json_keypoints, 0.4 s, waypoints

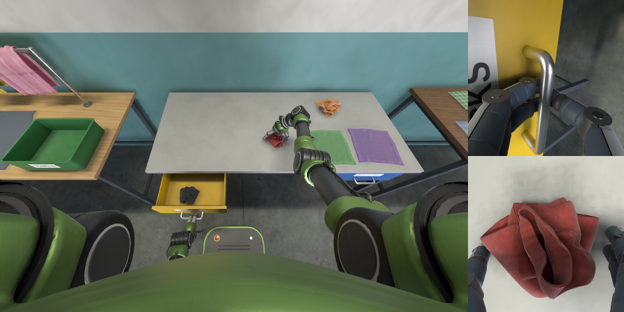R 702 -271 821, 8 0 -100, -4 -100 0, 126, tips 0 -75 145, 12 74 147, -12 74 146. L 245 225 679, 77 0 -64, -64 0 -77, 0, tips 0 1 143, 12 0 143, -12 -1 143. Base. Head 0 60. Camera 100 0 1637, 50 0 -87, 0 -100 0
{"right": {"points": [692.7, -270.8, 941.1, 705.0, -198.4, 821.4, 698.5, -344.4, 821.6], "thumb": [0.0, -75.1, 145.4], "index": [11.5, 74.1, 146.6], "middle": [-11.5, 74.1, 146.5]}, "left": {"points": [153.0, 224.5, 755.8, 238.6, 224.8, 671.1, 251.4, 224.8, 686.4], "thumb": [0.0, 1.2, 142.7], "index": [11.5, -0.5, 143.4], "middle": [-11.5, -0.7, 143.2]}, "base": [0.0, 0.0, 0.000], "head": [-0.001, 1.047]}

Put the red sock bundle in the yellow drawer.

{"right": {"points": [692.6, -271.2, 937.3, 704.8, -200.4, 817.7, 698.6, -342.7, 817.6], "thumb": [0.0, -66.1, 145.4], "index": [11.5, 66.1, 146.6], "middle": [-11.5, 65.1, 146.5]}, "left": {"points": [152.5, 224.4, 757.5, 237.9, 224.7, 672.6, 250.8, 224.8, 687.9], "thumb": [0.0, -25.2, 123.5], "index": [11.5, 17.2, 132.6], "middle": [-11.5, 16.7, 133.4]}, "base": [0.1, 0.0, 0.000]}
